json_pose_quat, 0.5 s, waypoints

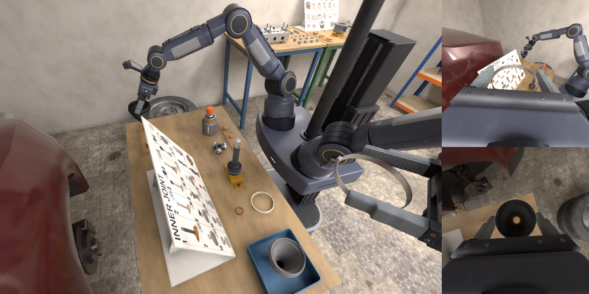R 689 -265 156, 50 -5 -87, -10 -99 0, 88. L 328 434 438, 59 -79 -17, -80 -60 0, 92. Base. Camera 574 539 656, -22 -67 -71, -96 28 4
{"right": {"position": [0.689, -0.265, 0.156], "rotation": [0.014, 0.965, -0.050, 0.257], "gripper": 0.088}, "left": {"position": [0.328, 0.434, 0.438], "rotation": [0.288, 0.685, -0.343, 0.574], "gripper": 0.092}, "base": [0.000, 0.000, 0.000]}

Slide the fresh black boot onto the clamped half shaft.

{"right": {"position": [0.582, -0.146, 0.258], "rotation": [0.014, 0.965, -0.051, 0.257], "gripper": 0.070}, "left": {"position": [0.328, 0.435, 0.438], "gripper": 0.080}}
